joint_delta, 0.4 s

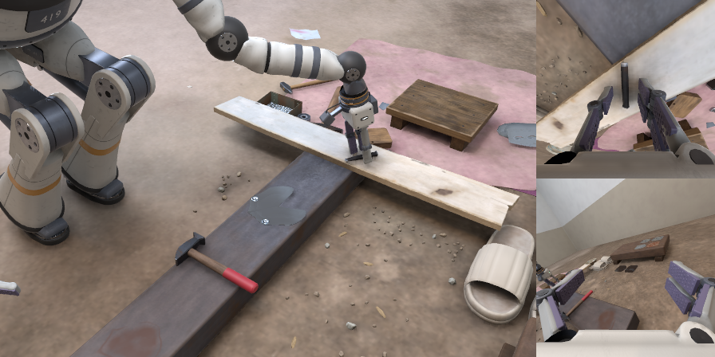R joints 116 67 23 77 78 -84 26, 457 -403 295, 84 54 -7, 48 -80 -35, 120. L joints 76 7 -136 55 -16 68 -166, 523 474 110, 16 16 -97, -80 60 -3, 40. Torso joints 28. Camera 988 -573 908, -45 64 -62, 81 58 0

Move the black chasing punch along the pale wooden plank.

R500500500500500500500501 L499501501498502496500460
